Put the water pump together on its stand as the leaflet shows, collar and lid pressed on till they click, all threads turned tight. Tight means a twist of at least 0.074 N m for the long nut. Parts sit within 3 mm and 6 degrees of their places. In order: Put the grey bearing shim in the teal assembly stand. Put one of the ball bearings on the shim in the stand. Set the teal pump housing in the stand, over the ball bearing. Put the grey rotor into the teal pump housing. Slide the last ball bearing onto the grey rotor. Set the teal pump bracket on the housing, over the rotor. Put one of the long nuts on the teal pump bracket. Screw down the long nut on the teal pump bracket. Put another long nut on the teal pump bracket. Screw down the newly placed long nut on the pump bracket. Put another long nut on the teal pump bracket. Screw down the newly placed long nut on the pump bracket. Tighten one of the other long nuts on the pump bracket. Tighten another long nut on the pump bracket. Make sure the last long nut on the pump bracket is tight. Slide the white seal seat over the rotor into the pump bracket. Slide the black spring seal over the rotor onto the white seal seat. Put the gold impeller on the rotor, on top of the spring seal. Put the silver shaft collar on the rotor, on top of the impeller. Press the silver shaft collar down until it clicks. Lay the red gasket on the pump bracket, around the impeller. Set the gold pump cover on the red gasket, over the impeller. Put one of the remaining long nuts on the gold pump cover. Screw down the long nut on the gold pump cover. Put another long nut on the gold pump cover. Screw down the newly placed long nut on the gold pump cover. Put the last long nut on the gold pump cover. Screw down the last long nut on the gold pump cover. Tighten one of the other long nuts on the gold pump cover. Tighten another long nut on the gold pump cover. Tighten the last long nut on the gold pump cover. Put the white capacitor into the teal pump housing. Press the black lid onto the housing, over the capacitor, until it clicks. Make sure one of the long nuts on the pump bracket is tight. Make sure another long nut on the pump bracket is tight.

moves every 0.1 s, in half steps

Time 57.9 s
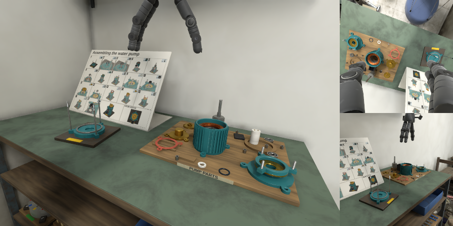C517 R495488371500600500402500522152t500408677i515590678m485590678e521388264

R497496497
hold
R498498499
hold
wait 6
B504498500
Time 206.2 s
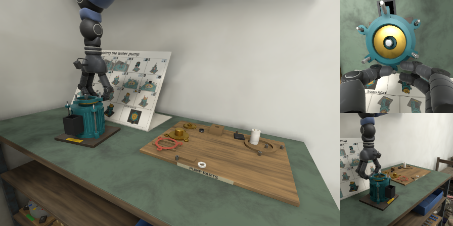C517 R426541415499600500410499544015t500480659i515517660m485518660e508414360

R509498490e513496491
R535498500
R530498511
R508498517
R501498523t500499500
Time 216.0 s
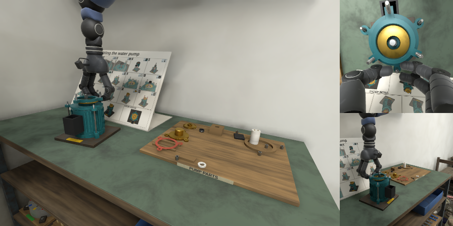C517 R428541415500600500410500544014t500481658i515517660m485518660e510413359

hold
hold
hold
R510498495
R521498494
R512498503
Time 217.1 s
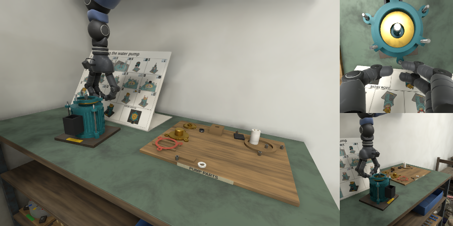C517 R433541420500600500410500544016t500481658i515521661m485518660e510412358

R475496505i500495498
R427496506i500495498
R443498496
R491498483i500500501
R510498472i500501501
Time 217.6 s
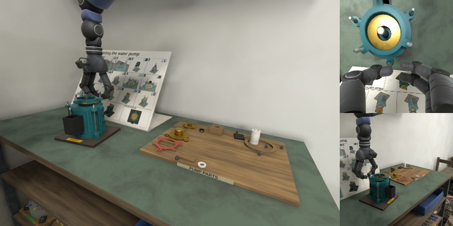C517 R426541420500600500410500544013t500481658i515516660m485518660e506413361

R504498466t500500501i500501500e515500490
R488500463e502500499
R480500461t500497502
R488502463t500496502
R500504471t500496504
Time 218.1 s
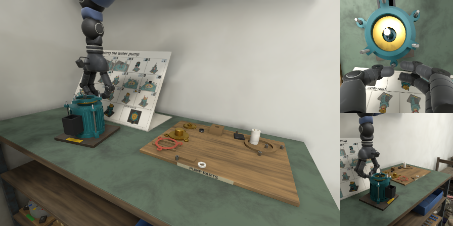C517 R427540418500600500410499544010t500484656i515517660m485518660e508412360

R504506474t500494504
Rt500493505
Rt500498501
R499500502t500501499
hold
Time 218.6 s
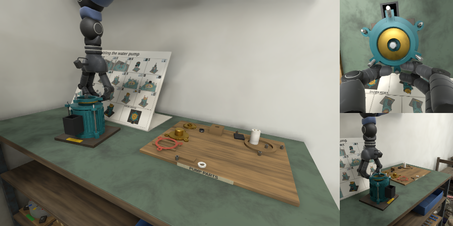C517 R428540414500600500410500544015t500479660i515517660m485518660e509413359

Rt500502499
R498498501
R499498502
R499500502
hold
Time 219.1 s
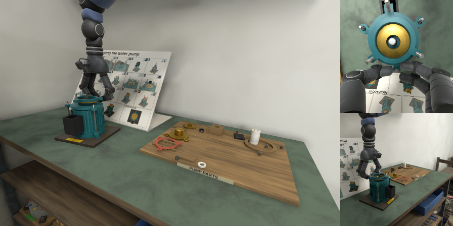C517 R428541415500600500410500544014t500481659i515517660m485518660e509413359

hold
hold
hold
hold
hold
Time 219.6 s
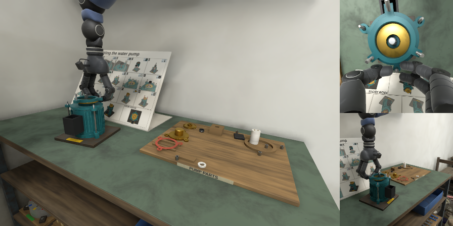C517 R428541416500600500410500544014t500481659i515517660m485518660e509413359

hold
hold
hold
hold
hold
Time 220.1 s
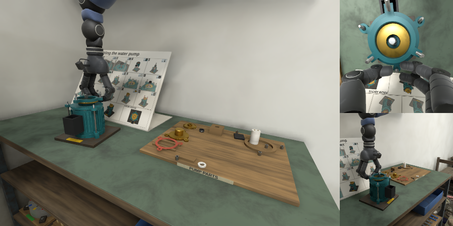C517 R428541416500600500410500544014t500481659i515517660m485518660e509413359

hold
hold
hold
hold
hold
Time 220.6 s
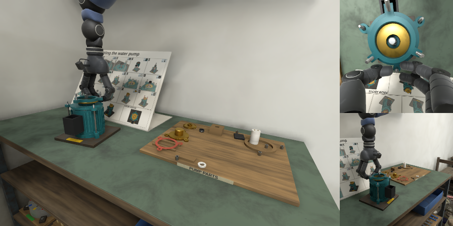C517 R428541416500600500410500544014t500481659i515517660m485518660e509413359

hold
R498494508500474500500m500499500
R500492515500450500500t500502499i500498500m500498499
R497494512500442500500t500502500m500497500
R495496503500444500500t500502499m500498499e486480511
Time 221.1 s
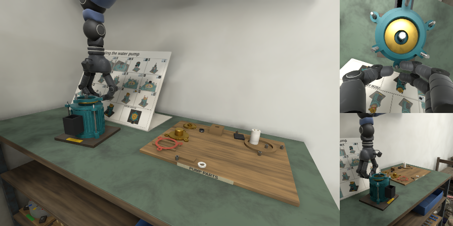C517 R428541418499600499401499516011t500483658i515516660m485516660e508411360

R496498499501466498500t500502500i500497500m500497500
R496500499t500504500i500496500m500495500
Ri500499500
R499498498500510500500t500504500i500501500m500495500
R501498496502544501500t500504500m500495500
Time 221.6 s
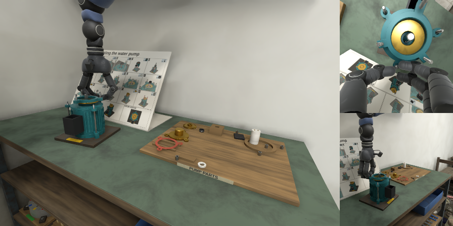C517 R428541418500600500400500504003t500487658i515514660m485510660e506409361

R503498497502580501500t500499500i500499500m500499500
R504498495500596500500t500501498i500497499m500499499e514534489
R502498494500598500500t500504497i500495498m500498498
R500498494500572500500t500503499i500498499m500499499
R497496495500532500500t500500501i500502501m500500501
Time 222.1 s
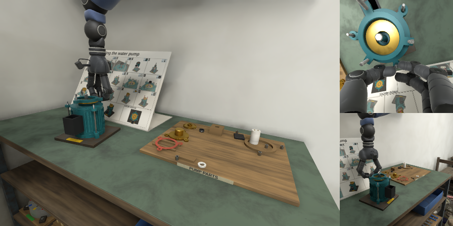C517 R430541418500600500431500572000t500488658i515513660m485507659e510417358

R495496496t500498501i500504501m500503502
R492494498500498500500t500496501i500504500m500504501
R494494500500472500500t500497500e494488505
R494496500500434500500i500499500
R493498502500410500500
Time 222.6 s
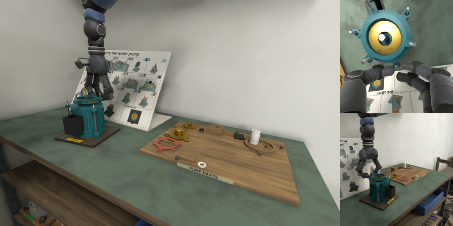C517 R429541417500600500417500556007t500484659i515517660m485511660e509414359

R491496502500400500500i500498500m500504500e484470512
R494496500500412500500t500505500i500495500m500495500e484468512
R496498499500452500500i500495500m500495500
R497500497t500505500i500498500
R499502498t500499500m500499500
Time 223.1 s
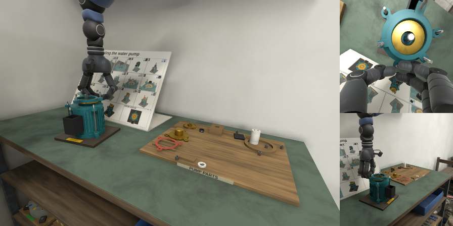C517 R428541418500600500400500501000t500488659i515514661m485508660e507409361

R499500498500514500500t500503498i500496498m500498499
R501500498500552500500t500505496i500493496m500496497
R503498497501584498500t500506496
R504498495501596498500i500494497e514530489
R502498492502598501500t500505497i500495498
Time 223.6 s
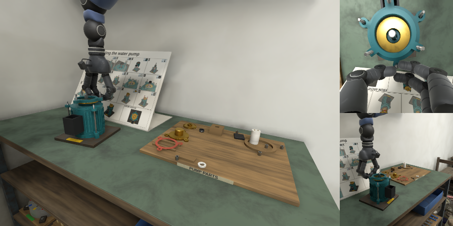C517 R429541418500600500414500551000t500489658i515513660m485504657e509414359

R500496494502566501500t500502499i500498499
R495496494500526500500t500498501i500501501m500501501
R493494496500504500500t500497501i500503501m500503501
R493494496500494500500t500495501i500504500m500504501
R492494498500464500500m500504500
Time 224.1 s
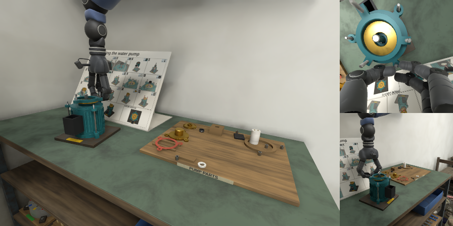C517 R430541418499600500432499573002t500487658i515515661m485507658e511417358

R492494500501428498500t500497500i500501500e486476511
R493496502501408498500i500499500e484468512
R491496502500400500500m500505501
R494500500500418500500t500506500i500495500m500498502
R496500499500460500500t500505500i500495500
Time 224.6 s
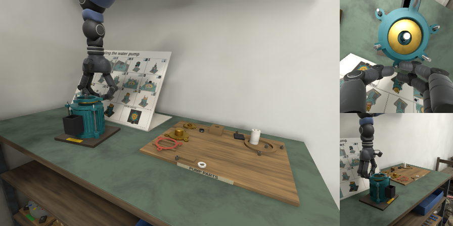C517 R428541418500600500400500505005t500485659i515515660m485511659e507410361

Rt500505500i500495500
R499498498500502500500t500500499i500498499m500500499
R499498498500522500500t500503497i500496497m500499498e500504500
R501500498500560500500t500505496i500494496m500497498
R503498497500588500500t500505497i500495497m500498499
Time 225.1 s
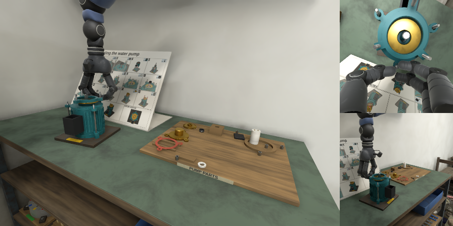C517 R428541418500600500402500521000t500488658i515513660m485507658e508411360

R504498495500598500500m500498499e514534489
R502498494500592500500t500504498i500496498
R498496493500558500500t500501500i500499500m500501500
Rt500498500i500501500
R493496496t500496500i500503500m500503500
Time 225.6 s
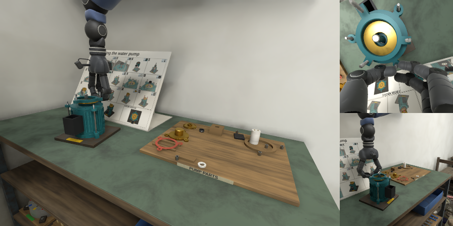C517 R430541418499600500433500574000t500489658i515513660m485506658e511417358

R493494496501498498500t500495500i500504500m500504500
Ri500503500
R497496497500498500500i500499500
Ri500499500m500504501
Rm500504501
